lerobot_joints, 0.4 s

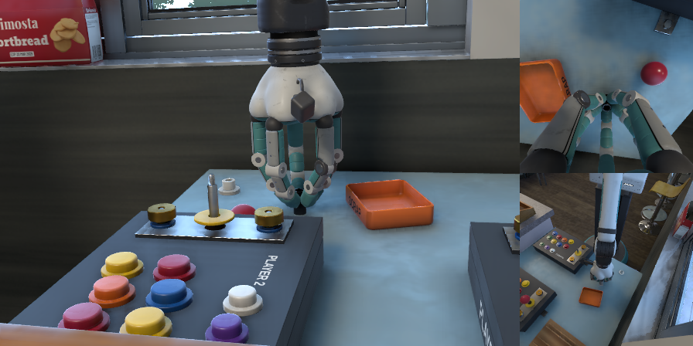R joints -15 60 81 0 38 -112, 649 156 828, 0 0 -100, -60 80 0, 12, tips 0 -14 148, 14 -4 147, 9 12 147, -8 11 148, -13 -4 148. Torso joints 765. Base. Camera 619 -515 1050, -2 96 -28, 100 1 -5
{"j1.pos": -14.8, "j2.pos": 60.2, "j3.pos": 81.5, "j4.pos": -0.1, "j5.pos": 38.1, "j6.pos": -112.1, "grip.pos": 7, "thumb_x.pos": 0.0, "thumb_y.pos": -13.8, "thumb_z.pos": 147.5, "index_x.pos": 13.7, "index_y.pos": -4.3, "index_z.pos": 147.1, "middle_x.pos": 8.7, "middle_y.pos": 11.7, "middle_z.pos": 147.4, "ring_x.pos": -7.7, "ring_y.pos": 10.9, "ring_z.pos": 147.7, "little_x.pos": -12.8, "little_y.pos": -4.4, "little_z.pos": 147.7, "t1.pos": 765.2, "forward.pos": 0.0, "left.pos": 0.0, "turn_left.pos": 0.0}

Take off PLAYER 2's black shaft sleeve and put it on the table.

{"j1.pos": -14.8, "j2.pos": 60.3, "j3.pos": 81.5, "j4.pos": -0.2, "j5.pos": 38.1, "j6.pos": -112.1, "grip.pos": 14, "thumb_x.pos": 0.0, "thumb_y.pos": -20.1, "thumb_z.pos": 147.2, "index_x.pos": 18.5, "index_y.pos": -6.3, "index_z.pos": 146.7, "middle_x.pos": 11.9, "middle_y.pos": 16.7, "middle_z.pos": 147.2, "ring_x.pos": -11.3, "ring_y.pos": 15.9, "ring_z.pos": 147.7, "little_x.pos": -18.6, "little_y.pos": -6.4, "little_z.pos": 147.3, "t1.pos": 765.1, "forward.pos": -0.1, "left.pos": -0.2, "turn_left.pos": 0.0}
